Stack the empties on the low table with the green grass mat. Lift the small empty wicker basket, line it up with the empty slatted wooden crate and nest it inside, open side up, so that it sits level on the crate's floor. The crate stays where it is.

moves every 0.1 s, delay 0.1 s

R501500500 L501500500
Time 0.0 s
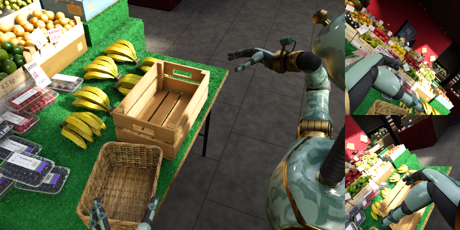C542 R546616431405530493497515599081t513490603i518589604m503590605e617641434 L481614314491498600600503509081t513510603i518411604m503411605e541649241

R504498501500500502500
R509495504500499506500
R517492508499499510500
R525489512499499514500
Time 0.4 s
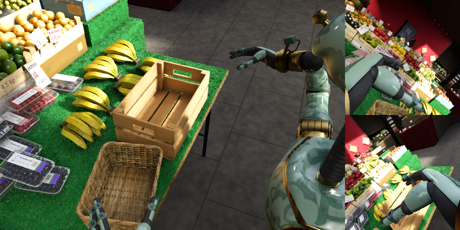C542 R548615432403525492495515599081t513490603i518589604m503590605e617643434 L481614314491498600600503509081t513510603i518411604m503411605e541649241

R533490516499498519500
R541492518498497524500
R546497519498498527500
R547503518499498528500 L501500499
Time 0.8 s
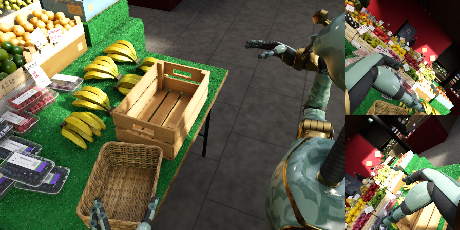C542 R564610439401493488487515598081t513490603i518589604m503590605e619661429 L481614314491498600600503509081t513510603i518411604m503411605e541649241

R545509517500499530500
R542515515500500531500
R538521513501501532500
R533526512501503533500
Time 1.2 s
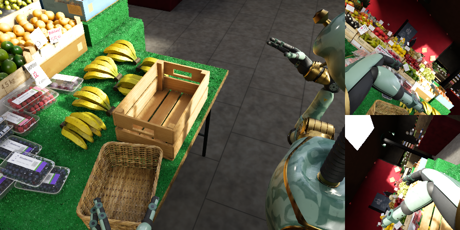C542 R583613447414450487481507598081t513490603i518589604m503590605e608683418 L481614314491499600600503509081t513510603i518411604m503411605e541649241

R526530510500504534500
R520534507499505534500
R512536505498506534500e439501465
R504537503496507535500e439490464
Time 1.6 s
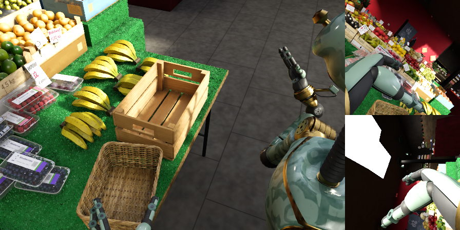C542 R595626451450414491487498599081t513490603i518589604m503590605e584692404 L481614314491499600600503509081t513510603i518411604m503411605e541649241

R501527501496505526500e450482479
R500512500e468480503
Re480480517
R502501501500500500500e484478521
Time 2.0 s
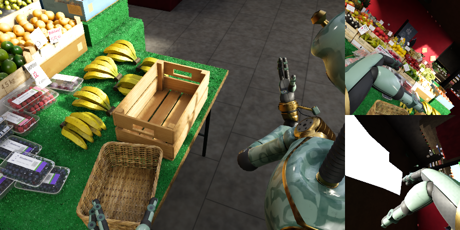C542 R595635451477403497493499600081t513490603i518589604m503590605e563685396 L481615313491498600600503509081t513510603i518411604m503411605e541649241

R502500501e486476522
Rt500501500i500499500m500499500e489475522
R498509499498501509500t500509501i500491501m500491500e481472507
R493524497494503524500t500511501i500487501m500488500e468467485
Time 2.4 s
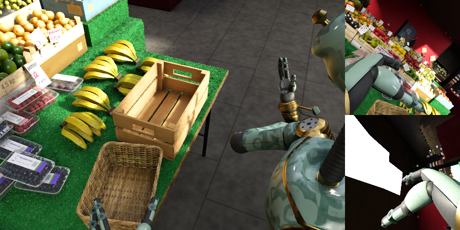C542 R596635451479402497494499600081t513491604i518588605m503589605e557675406 L481614314491498600600503509081t513510603i518411604m503411605e541649241

R485531495491504532500t500514501i500487501m500488500e464459474
R480530493489503534500t500512500i500488500m500488500e468451473
R477527491487500533500t500512500i500489500m500488500e477446479
R475525490487498533500t500501500i500501500m500498500e486441488
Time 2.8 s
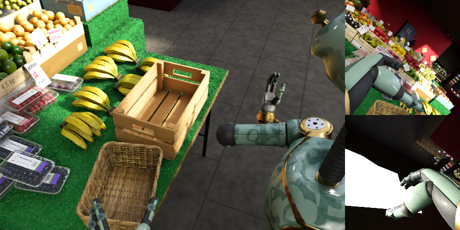C542 R590648449527404512496511599054t513506605i518571606m503573605e543658397 L481615313491498600600503509081t513510603i518411604m503411605e541649241

R472523489486496532500t500511499i500495499m500497499e495441494
R470521489486494532500t500503500i500496500m500496500e502446497
R468518487486492531500t500504500i500496500e507452498
R467516486486491530500t500501500i500499500m500499500e509458495
